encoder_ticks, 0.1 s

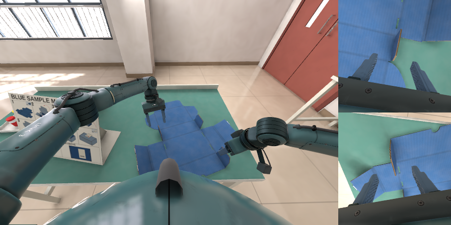R joints 67 75 -90 136 59 -68 46, 337 -253 107, 23 9 -97, -34 94 1, 70. L joints 75 9 -90 46 102 -92 55, 509 65 79, -40 -14 -91, -33 95 -1, 70. Torso joints 437. Base. Head 0 46. Camera 110 0 566, 70 0 -72, 0 -100 0
2806,2906,1024,3599,2722,1270,2571,70,2904,2154,1019,2576,3211,1004,2675,70,437,0,0,2048,2048,2570

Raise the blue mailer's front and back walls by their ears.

2804,2905,1023,3600,2719,1270,2573,70,2905,2155,1018,2575,3209,1006,2676,70,437,0,0,2048,2048,2570
